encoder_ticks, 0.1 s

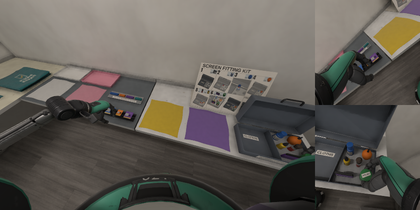R joints -30 54 49 48 92 -66 -33, 181 -732 61, 3 39 -92, 84 -51 -18, 34, tips 16 21 124, 24 70 126, 7 71 125, -10 43 56, -22 42 51. L joints 3 68 -19 129 50 -56 21, 396 225 152, -1 -1 -100, -90 43 0, 27, tips 16 -26 125, 24 -67 125, 7 -68 126, -10 -41 66, -21 -40 59. Torso joints 351. Base. Camera 93 -4 604, 64 -3 -77, -5 -100 0
1705,2667,2606,2597,3092,1298,1676,34,16,21,124,24,70,126,7,71,125,-10,43,56,-22,42,51,2081,2820,1834,3515,2618,1415,2286,27,16,-26,125,24,-67,125,7,-68,126,-10,-41,66,-21,-40,59,351,0,0,2048

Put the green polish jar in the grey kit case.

1718,2666,2595,2583,3091,1302,1667,19,18,41,119,23,59,123,6,62,123,-11,44,55,-21,41,52,2080,2820,1834,3515,2618,1415,2286,27,16,-26,125,24,-67,125,7,-68,126,-10,-41,67,-21,-40,59,351,0,0,2048
